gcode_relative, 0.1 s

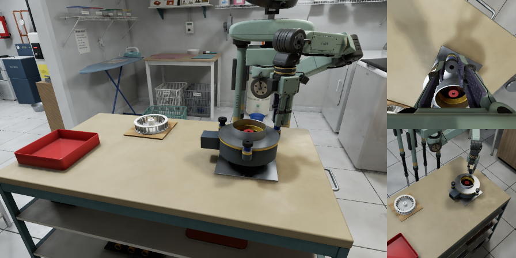R 640 43 152, 0 0 -100, 88 47 0, 27. Base. Camera 1411 -34 456, -87 -25 -42, -27 96 -3

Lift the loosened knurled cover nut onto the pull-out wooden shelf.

G91 G1 X-1.9 Y3.0 Z8.5 A0.0 B0.0 C-4.8 S17.2
